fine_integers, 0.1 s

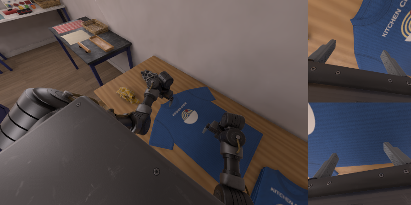R 520 -93 931, 0 0 -100, 0 -100 0, 110. L 557 301 937, 0 0 -100, 0 -100 0, 110. Base. Head 37 54. Camera 109 44 1631, 46 35 -81, 60 -80 0
51982,-9256,93142,-31408,1,15,11000,55742,30070,93745,-31411,2,27,11000,0,0,0,6472,9491

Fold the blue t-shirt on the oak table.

51935,-9215,93184,-31416,1,2,11000,55683,30091,93751,-31414,1,2,11000,171,-5,-672,6468,9491
